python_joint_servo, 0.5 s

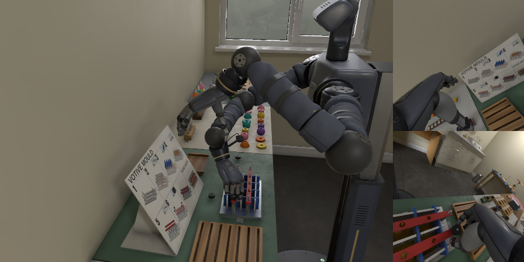R joints 66 -8 -90 68 99 -65 -63, 370 205 90, 0 -1 -100, -66 75 -1, 19, tips 15 23 125, 15 71 125, 6 43 74, -10 40 66, -21 39 60. L joints 91 85 -58 116 86 -88 30, 450 399 426, 0 0 -100, -100 0 0, 96, tips 15 12 123, 21 -106 124, 4 -106 125, -13 -107 122, -28 -104 102. Torso joints 754. Base. Camera 319 1250 813, 16 -90 -41, -98 -17 -1
right.servo_j([1.152, -0.146, -1.569, 1.184, 1.731, -1.141, -1.098])
right.gripper.move(0.019)
right.move_thumb(0.015, 0.023, 0.125)
right.move_index(0.015, 0.071, 0.125)
right.move_middle(0.006, 0.043, 0.074)
right.move_ring(-0.010, 0.040, 0.066)
right.move_little(-0.021, 0.039, 0.060)
left.servo_j([1.591, 1.488, -1.018, 2.025, 1.496, -1.528, 0.526])
left.gripper.move(0.096)
left.move_thumb(0.015, 0.012, 0.123)
left.move_index(0.021, -0.106, 0.124)
left.move_middle(0.004, -0.106, 0.125)
left.move_ring(-0.013, -0.107, 0.122)
left.move_little(-0.028, -0.104, 0.102)
torso.move(0.754)
base.move(0.000, 0.000, 0.000)

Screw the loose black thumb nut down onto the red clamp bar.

right.servo_j([1.150, -0.229, -1.549, 1.039, 1.793, -1.295, -1.368])
right.gripper.move(0.013)
right.move_thumb(0.015, 0.029, 0.125)
right.move_index(0.015, 0.065, 0.125)
right.move_middle(0.006, 0.043, 0.075)
right.move_little(-0.022, 0.040, 0.059)
left.servo_j([1.590, 1.489, -1.018, 2.024, 1.497, -1.526, 0.523])
